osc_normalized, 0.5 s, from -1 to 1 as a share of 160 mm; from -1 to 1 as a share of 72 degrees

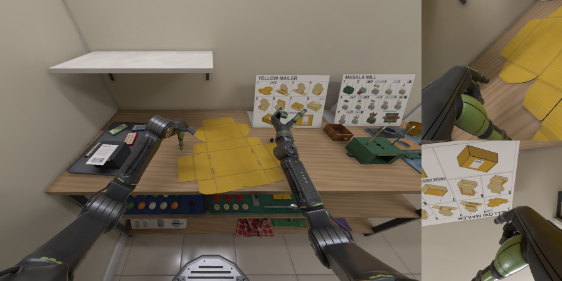R 666 -365 205, 57 -59 57, 82 41 -40, 72, tips 15 -12 123, 15 105 124, 6 44 74, -10 40 66, -22 39 60. L 616 128 85, 21 -5 -98, -97 15 -21, 72, tips 15 12 123, 15 -105 124, 6 -43 75, -10 -40 66, -21 -39 59. Base. Head 0 43. Camera 105 0 542, 73 0 -68, 0 -100 0

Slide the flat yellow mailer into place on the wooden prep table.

[0.271, -0.061, -0.459, 0.567, 0.094, 0.040, -0.49, 0.000, 0.000, 0.000, 0.000, 0.000, 0.000, 0.000, 0.000, 0.000, 0.000, 0.000, 0.000, 0.000, 0.000, 0.000, 0.000, 0.000, 0.000, 0.000, 0.000, 0.000, -0.50, 0.000, 0.000, 0.000, 0.000, 0.000, 0.000, 0.000, 0.000, 0.000, 0.000, 0.000, 0.000, 0.000, 0.000, 0.000, 0.000, 0.000, 0.000, 0.000, 0.000]
